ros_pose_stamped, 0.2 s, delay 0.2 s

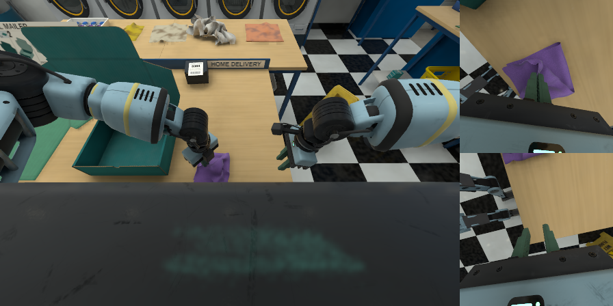R 354 -169 112, 0 22 -98, 100 -3 0, 27. L 387 93 45, -1 1 -100, 74 -68 -1, 2. Base. Head 0 60. Camera 131 0 561, 50 0 -87, 0 -100 0
right_pose: {position: {x: 0.3536, y: -0.1691, z: 0.1121}, orientation: {x: -0.712, y: -0.693, z: -0.078, w: 0.078}}
right_gripper: {position: 0.0268}
left_pose: {position: {x: 0.3868, y: 0.0925, z: 0.0446}, orientation: {x: -0.915, y: -0.403, z: 0.002, w: 0.006}}
left_gripper: {position: 0.0019}
base: {forward: 0.0000, left: 0.0000, turn_left: 0.000}
head: {pan: -0.001, tilt: 1.049}

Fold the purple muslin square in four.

right_pose: {position: {x: 0.3538, y: -0.1688, z: 0.1120}, orientation: {x: -0.712, y: -0.693, z: -0.078, w: 0.078}}
left_pose: {position: {x: 0.3955, y: 0.0972, z: 0.0512}, orientation: {x: -0.934, y: -0.358, z: -0.002, w: 0.004}}
left_gripper: {position: 0.0000}
base: {forward: 0.0000, left: 0.0001, turn_left: 0.000}
